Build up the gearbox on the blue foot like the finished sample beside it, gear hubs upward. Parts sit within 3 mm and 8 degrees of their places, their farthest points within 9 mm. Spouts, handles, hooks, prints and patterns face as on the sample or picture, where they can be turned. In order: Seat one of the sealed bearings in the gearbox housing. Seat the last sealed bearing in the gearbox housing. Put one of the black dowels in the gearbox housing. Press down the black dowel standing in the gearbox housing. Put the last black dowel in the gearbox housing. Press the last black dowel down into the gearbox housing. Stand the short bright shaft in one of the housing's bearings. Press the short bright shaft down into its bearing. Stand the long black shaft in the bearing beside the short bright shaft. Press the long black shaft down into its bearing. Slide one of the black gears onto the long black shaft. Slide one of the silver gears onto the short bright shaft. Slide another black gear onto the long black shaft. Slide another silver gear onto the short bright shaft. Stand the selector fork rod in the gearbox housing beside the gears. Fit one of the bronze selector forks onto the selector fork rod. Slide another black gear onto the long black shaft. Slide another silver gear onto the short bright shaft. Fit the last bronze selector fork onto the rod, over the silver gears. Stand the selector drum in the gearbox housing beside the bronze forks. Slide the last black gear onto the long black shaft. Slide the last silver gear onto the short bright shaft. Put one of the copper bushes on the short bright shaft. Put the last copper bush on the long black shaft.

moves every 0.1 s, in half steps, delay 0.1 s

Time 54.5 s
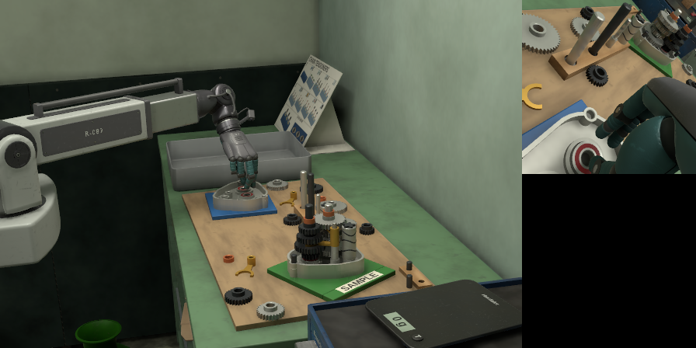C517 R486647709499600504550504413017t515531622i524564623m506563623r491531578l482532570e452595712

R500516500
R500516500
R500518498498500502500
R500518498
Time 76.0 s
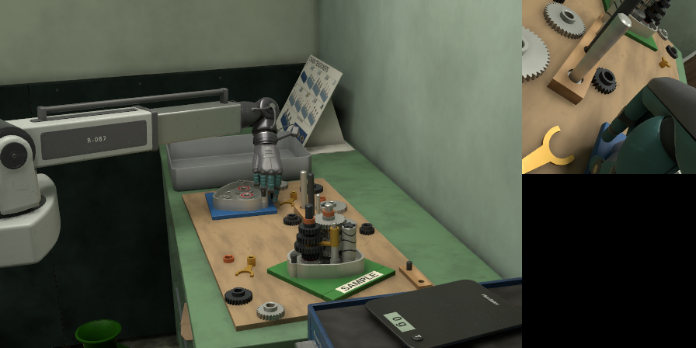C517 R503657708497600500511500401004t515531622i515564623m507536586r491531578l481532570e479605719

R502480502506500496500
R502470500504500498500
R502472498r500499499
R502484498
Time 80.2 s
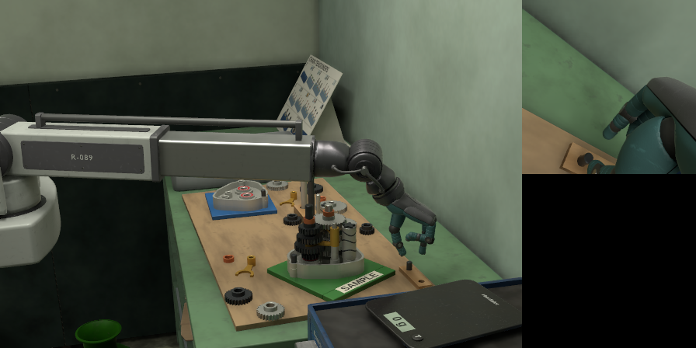C517 R574651603497600499599503511010t515527622i515568623m507536586r491531578l482533570e524599600

hold
hold
hold
R500504498500494500500
R498510496500486500500
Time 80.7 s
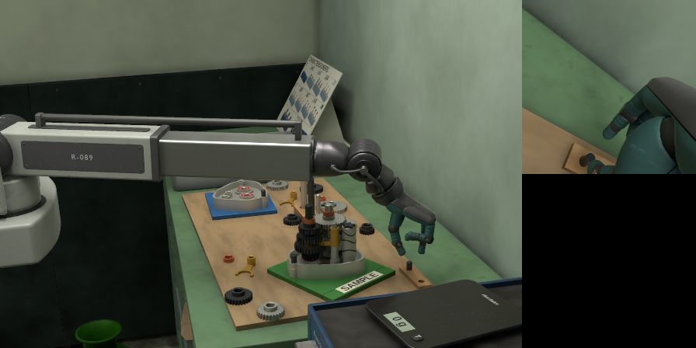C517 R573651604497600499599503511010t515527622i515568623m507536586r491531578l482533570e523599600

R498518496500486500500
R498524498500490500500
R498528498500494500500
R500528498
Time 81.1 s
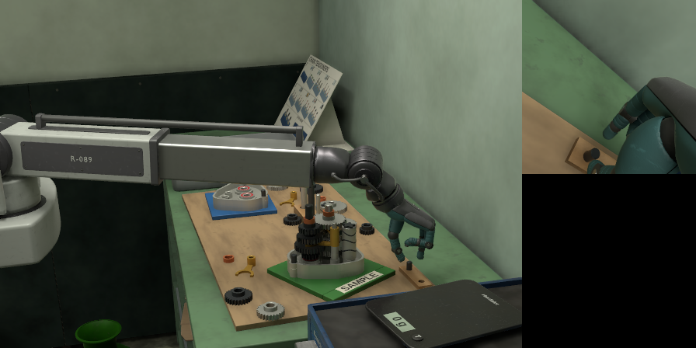C517 R573655603497600499598503519010t515527622i515568623m507536586r491531578l482533570e523602598

R500518500
R500506500
hold
hold
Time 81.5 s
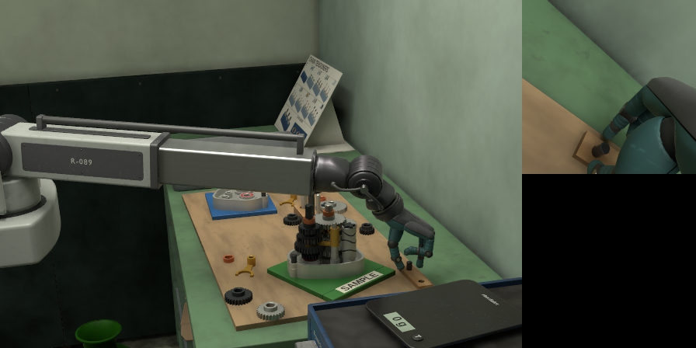C517 R573659603497600499598503520010t515527622i515568623m507536586r491531578l482533570e523606598

hold
Rt500502500i499503501
Rt500506500i499500500
Ri500498500
Rt500505500i501495500
Rt500505500
Rt500504500i500497500
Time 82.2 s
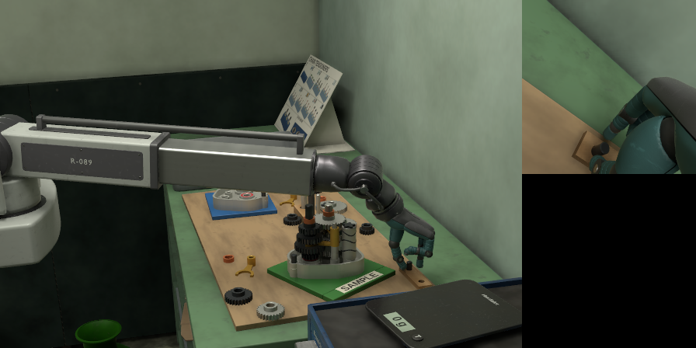C517 R573659603497600499598503520004t515532622i515567623m507536586r491531578l482533570e523606598

Rt500504500i500496500
Rt500499499i500495499
Ri501495499
Rt500498500
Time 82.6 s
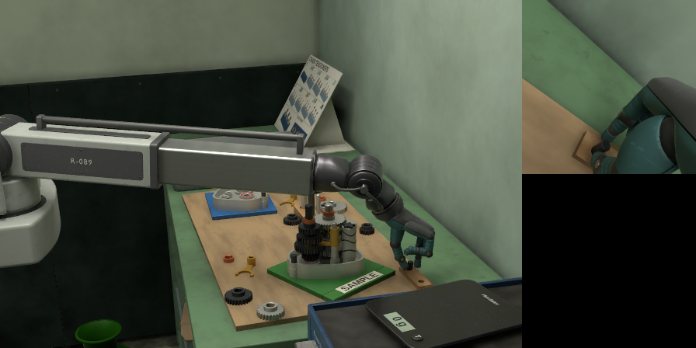C517 R573658603497600499598503520000t515535622i516563622m507536586r491531578l482533570e523606598

Ri500502500
Ri499504501
hold
Ri499503501
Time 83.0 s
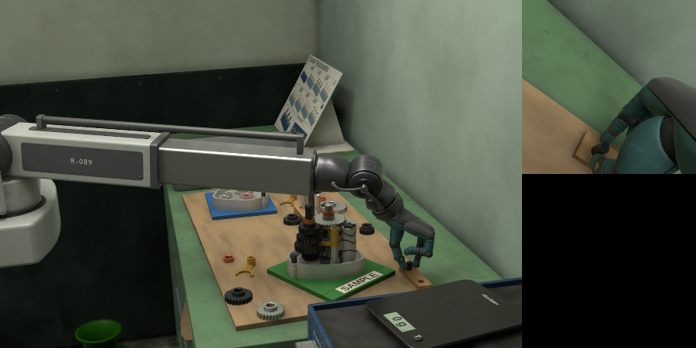C517 R573659603497600499598503520000t515533622i516562622m507536586r491531578l482533570e523606598

Rt500499500i500499500
Ri501496499
hold
hold
Ri499504501
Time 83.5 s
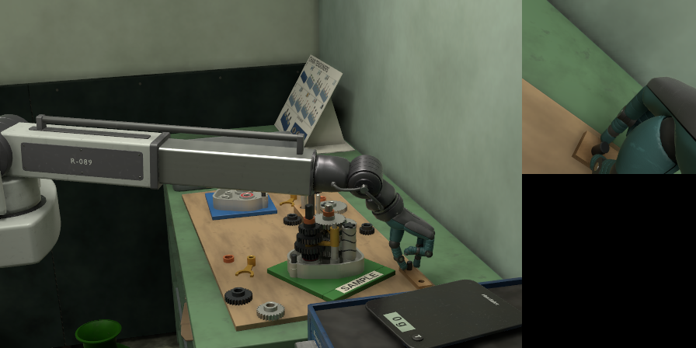C517 R573659603497600499598503520000t515533622i516561622m507536586r491531578l482533570e523606598

Ri499505501
Ri499504501
Ri500499500
Ri500496500
Ri500495499
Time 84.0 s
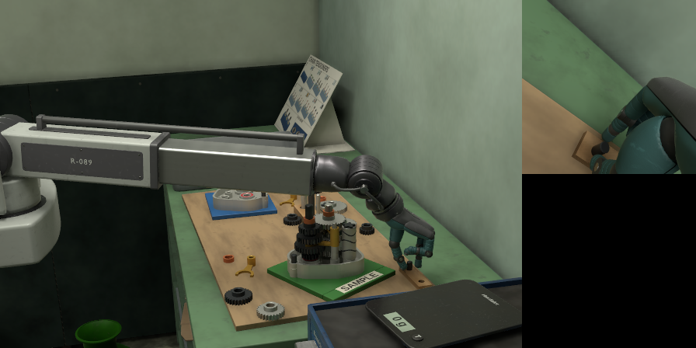C517 R573659603497600499598503520002t515533622i515565623m507536586r491531578l482533570e523606598

Ri501495499
hold
hold
Ri499504501
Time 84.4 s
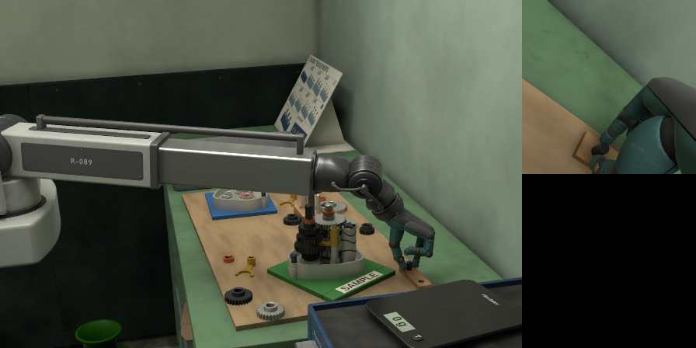C517 R573659603497600499598503520000t515533622i516559621m507536586r491531578l482533570e523606598

hold
hold
Ri500498500
Ri500496499
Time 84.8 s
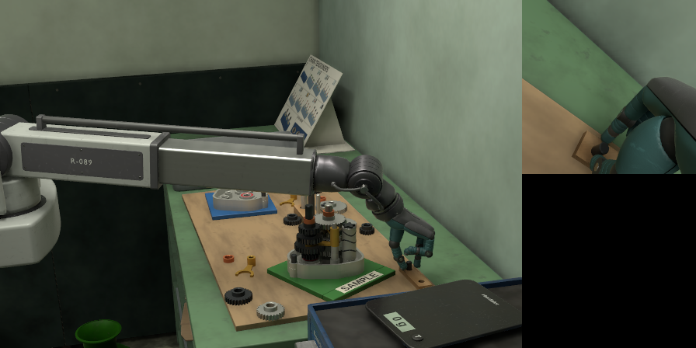C517 R573659603497600499598503520002t515533622i516563622m507536586r491531578l482533570e523606598

Ri500495499
Ri500496499
Ri500499500
Ri500497500
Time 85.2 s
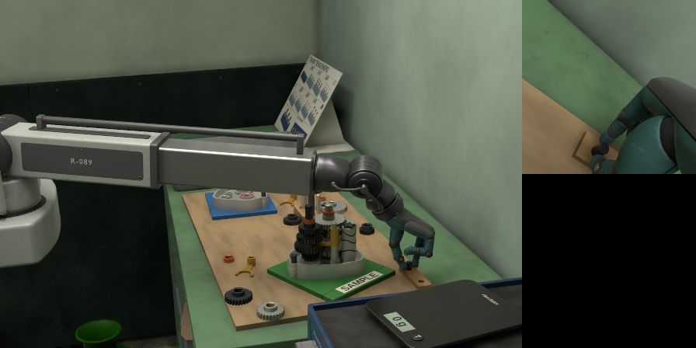C517 R573659603497600499598503520000t515532622i516558621m507536586r491531578l482533570e523606598

Rt500505499i500499500
Rt501512497i501492498m500499497r500499497l501499498
Rt502517494i502486496m500498496r500499496l502499496
Rt502516494i502485495m500498496r500499496
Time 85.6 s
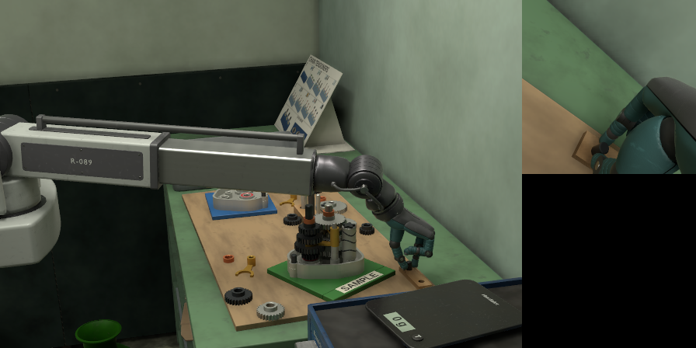C517 R573659603497600499598503520000t515535622i517557621m507535585r491531577l482532569e523606598

Rt503518493i503484494m500498496r500499496l502500496
Rm500498496r500499496l501499496
Ri503484494m500499496r500499496l501499496
Rm500499496r500499496l501499496
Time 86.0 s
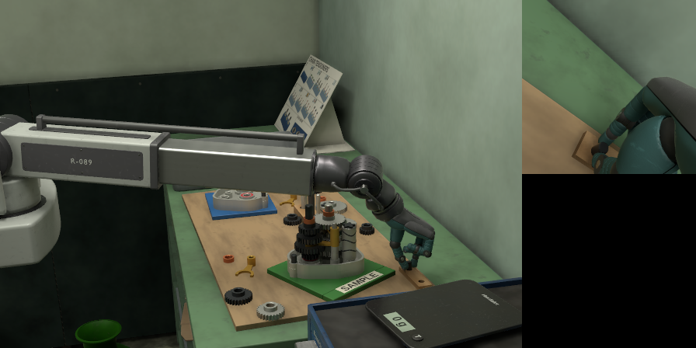C517 R573659603497600499598503520000t514535622i518556621m507533580r492530573l483531564e523606598

Rm500499496r500499496l501500496
R500496500m500499496r500499496
R500480500m500499496r500499496l500500498
R500460502t505518493m500500496r500500496l500500498
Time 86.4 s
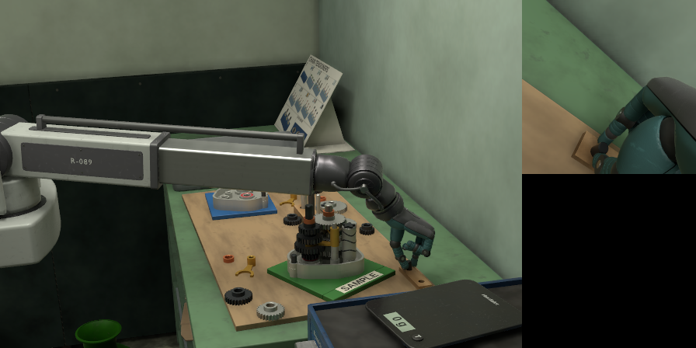C517 R573658603497600499598503520000t514536622i518556621m507532575r492528569l484531559e523606598

R495438508
R488424521
R469430544m500501498r500500497
R455444566
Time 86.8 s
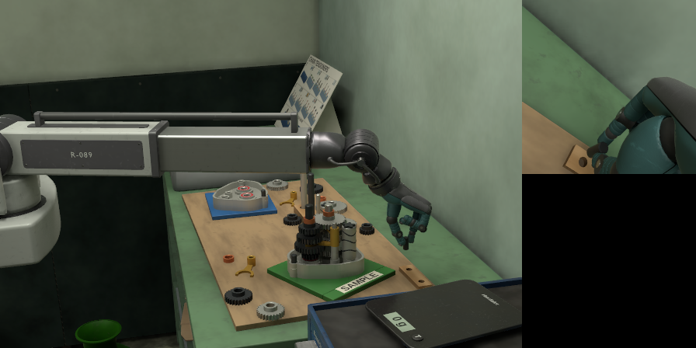C517 R570644606497600499598503520000t514536622i518556621m507532572r492528566l483531557e522595600

R446460580
R442470585
R440478587
R440478585
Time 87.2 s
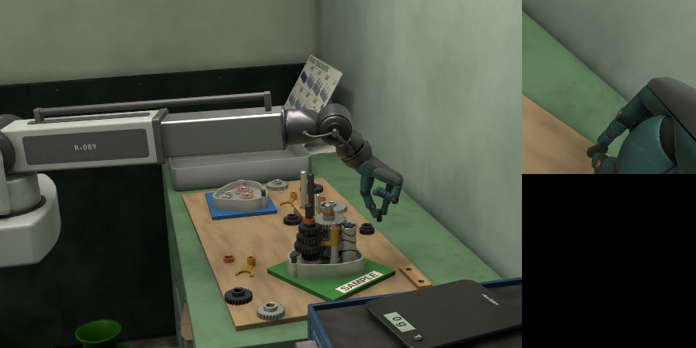C517 R558636624497600499598503520000t514536622i518556621m507533571r492528565l483531557e510587614

R440476587
R440476587t506518493m500500499r500501498
R440478587
R440476587
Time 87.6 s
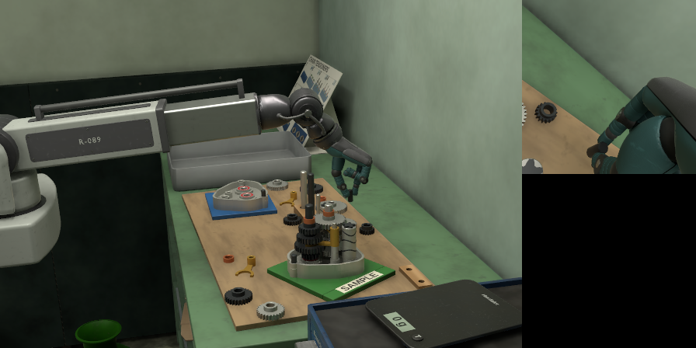C517 R545630643497600499598503520000t515536622i518556621m507533570r492528565l483531557e497582630

R442476585
R442478585
R440476587
R440476587
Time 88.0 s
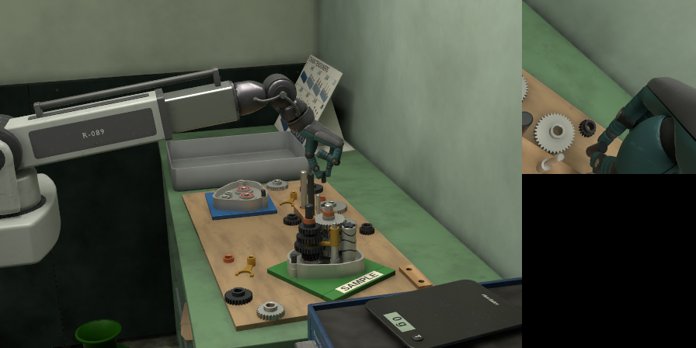C517 R531625662497600498598503520000t516535622i518556621m507533570r492529564l483531557e484578646

R440478585
R442478583
R442476585
R442476585
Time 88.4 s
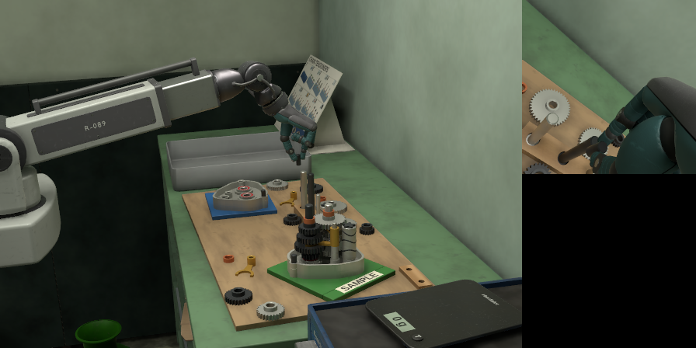C517 R518620681497600498598503520000t516535622i518556621m507533570r492529564l483531557e471574661

R442476587
R442478585
R442480585
R440482585
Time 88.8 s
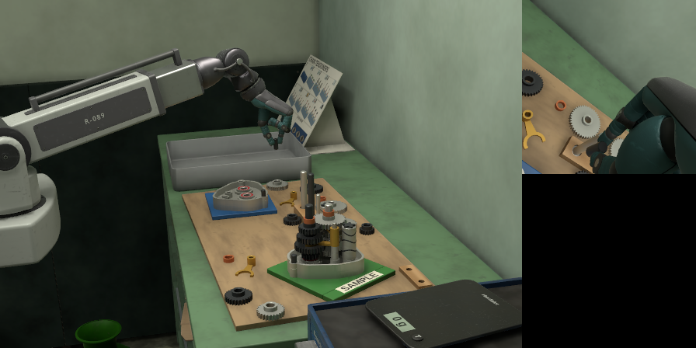C517 R504615700497600499598503520000t516535622i518556621m507533570r492529564l483531557e460570677

R440490585
R442502585
R446522582
R448544576
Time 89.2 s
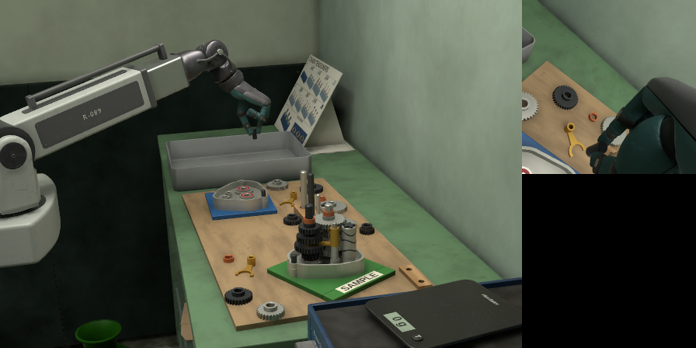C517 R491614719497600499598503520000t516535622i518556621m507533570r492529564l483531557e449568693

R456566561
R468584549
R480592532
R487594517
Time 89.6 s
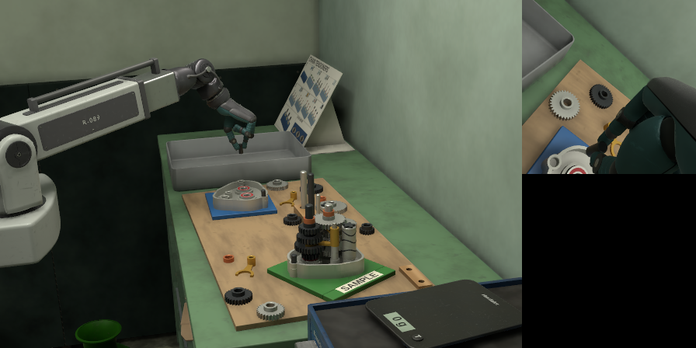C517 R482630732497600499598503520000t516535622i518556621m507533570r492529564l483531557e441579704

R494578506
R498556502
R502530500
R502510498
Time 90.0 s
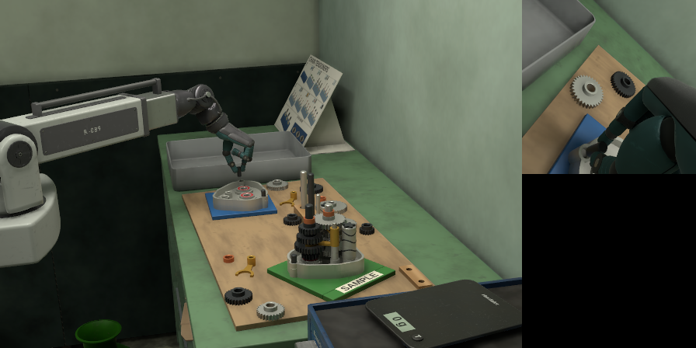C517 R480645734497600499598503521000t516535622i518556621m507533570r492529564l483531557e439594707

hold
hold
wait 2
R504498498
R504498496
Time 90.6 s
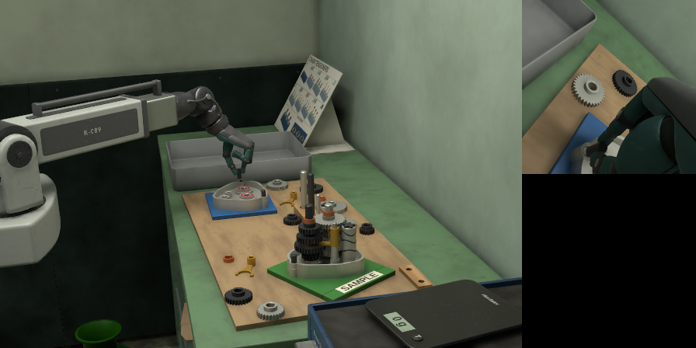C517 R480646734497600499598503521000t516535622i518556621m507533570r492529564l483531557e439595706

hold
hold
hold
R506506502498500502500
R508512501496500504500
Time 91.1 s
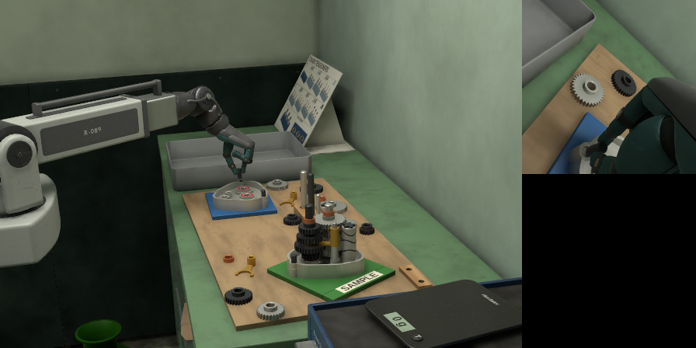C517 R480646733497600499598503521000t516535622i518556621m507533570r492529564l483531557e439594706

R506512502
R504510500
R502506498
hold
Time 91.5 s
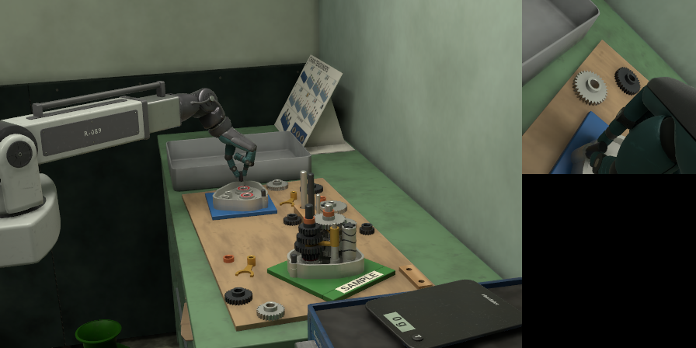C517 R481648734495600497598505521000t516535622i518556621m507533570r492529564l483531557e441596708

hold
hold
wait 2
R500502500
hold
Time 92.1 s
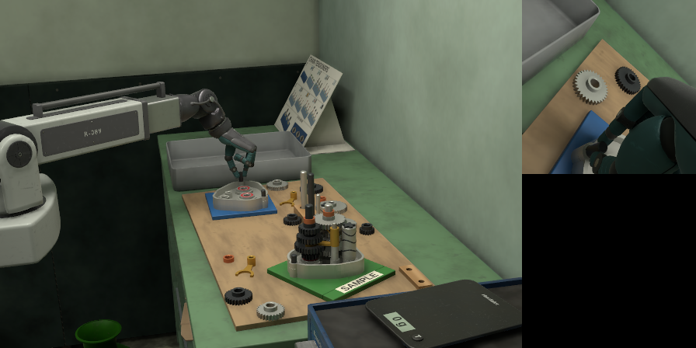C517 R481648734495600497598505520000t516535622i518556621m507533570r492529564l483531557e441596708

Rt505518493i501485495
R502502498
hold
Rt501510497i501492498r500500499
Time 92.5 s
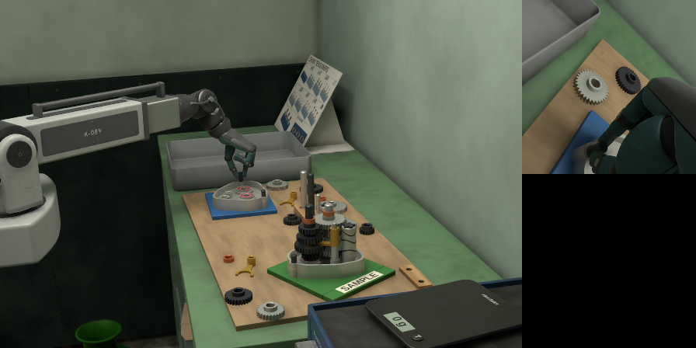C517 R481649734495600497598505521000t517535622i517556621m507533570r492529564l483531557e441596708

Rt499500500i501501500r500500501
Rr499500500
Rt499500499i501502500r500500499
Rt499500499r500500499
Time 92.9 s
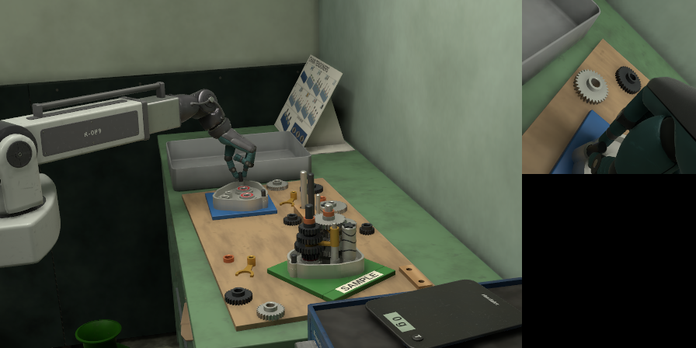C517 R481649734495600497598505521000t517534623i517557621m507533570r492529565l483531557e441596708

Rt500499499i500501500
Rt500496500i500505501m500500501r500500501
Rt499495500i498508501m500501508r500500504l500499504
Rt499497500i498506501m500502509r500499506l499501508
Rt499500500i498502500m500502509r499502508l499500506
